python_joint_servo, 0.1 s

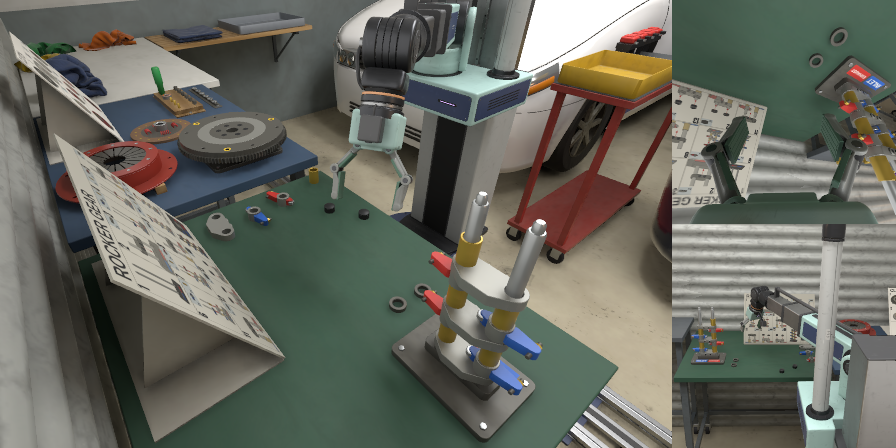R joints -32 96 103 103 -1 -71 3, 695 401 939, 37 21 -91, -50 87 1, 86. Torso joints 586. Camera 1031 758 1264, -49 -63 -60, -78 62 -2
arm.servo_j([-0.560, 1.675, 0.103, 0.103, -0.013, -1.238, 0.044])
arm.gripper.move(0.086)
torso.move(0.586)

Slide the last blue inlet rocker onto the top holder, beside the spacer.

arm.servo_j([-0.482, 1.634, 0.088, 0.088, -0.028, -1.154, 0.065])
arm.gripper.move(0.092)
